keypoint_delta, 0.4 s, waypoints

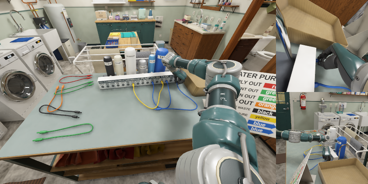R 304 478 625, 3 99 16, 98 1 -22, 2, tips 15 36 126, 25 52 126, 6 53 127, -10 41 61, -21 40 55. Base. Head -36 43. Camera 1379, 0 68 73, 100 0 0

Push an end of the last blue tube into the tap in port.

R503502499501501496492501501t501515496i497492498m500491496r500499502l500500502 B500500500 E500500
